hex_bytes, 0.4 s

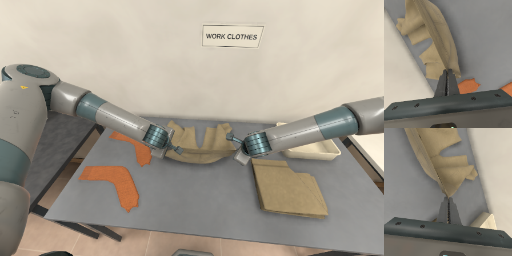R 224 597 434, 5 86 51, 57 -44 69, 3. L -112 598 467, 5 86 51, -34 49 -80, 4. Base. Head 6 45. Camera 1559, 0 71 71, 100 0 0

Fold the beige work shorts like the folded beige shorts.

6CB5EB8A08B37A8803F6289AA538A375B821807F35800800800800800
